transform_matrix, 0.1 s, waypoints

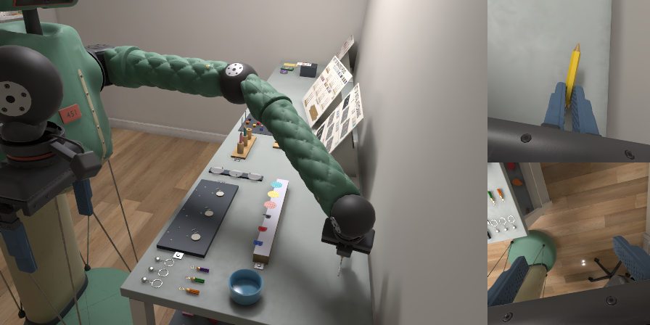R 508 -540 1190, 0 0 -100, 0 -100 0, 110. L 954 -134 909, 8 50 -86, 99 -14 1, 10. Base. Camera 833 -859 1526, -18 86 -48, 97 23 4
right matrix: 1.000 -0.001 -0.002 0.508 -0.001 -1.000 0.003 -0.540 -0.002 -0.003 -1.000 1.190; gripper: 0.110
left matrix: 0.117 0.990 0.077 0.954 0.855 -0.140 0.499 -0.134 0.505 0.007 -0.863 0.909; gripper: 0.010
base: 0.000 0.000 0.000

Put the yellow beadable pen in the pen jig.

right matrix: 1.000 -0.001 -0.001 0.508 -0.001 -1.000 0.001 -0.540 -0.001 -0.001 -1.000 1.191
left matrix: 0.120 0.990 0.072 0.895 0.860 -0.140 0.491 -0.031 0.497 0.003 -0.868 0.974; gripper: 0.006
